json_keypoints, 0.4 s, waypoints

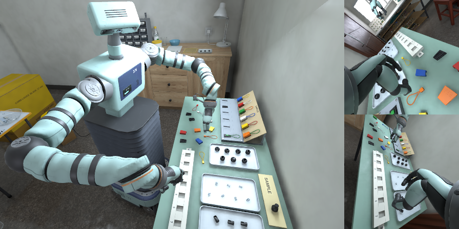R 502 -361 162, 1 0 -100, 50 87 1, 15, tips 14 20 91, 14 59 91, 5 36 62. L 502 18 77, -2 -2 -100, -27 96 -2, 15, tips 14 -20 91, 14 -59 92, 6 -36 62. Base. Camera 659 -618 688, -37 69 -62, 90 42 -6
{"right": {"points": [501.8, -361.6, 282.1, 493.7, -376.2, 162.0, 511.1, -346.0, 162.3], "thumb": [13.9, 20.0, 90.9], "index": [14.4, 58.5, 91.3], "middle": [5.0, 36.5, 62.1]}, "left": {"points": [503.4, 21.2, 196.9, 496.9, 35.4, 76.6, 506.3, 1.4, 77.3], "thumb": [14.1, -19.9, 90.6], "index": [14.1, -59.3, 91.6], "middle": [5.6, -36.3, 61.9]}, "base": [0.0, 0.0, 0.000]}

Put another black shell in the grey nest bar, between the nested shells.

{"right": {"points": [501.7, -361.5, 282.2, 493.7, -376.3, 162.1, 511.2, -345.9, 162.4], "thumb": [13.9, 19.4, 90.9], "middle": [5.0, 36.5, 62.2]}, "left": {"points": [426.0, -18.4, 188.3, 421.4, -4.5, 67.9, 430.9, -38.5, 68.8], "thumb": [13.7, -20.0, 90.7], "index": [13.8, -59.1, 91.6], "middle": [5.6, -36.4, 62.0]}, "base": [0.1, 0.2, 0.000]}
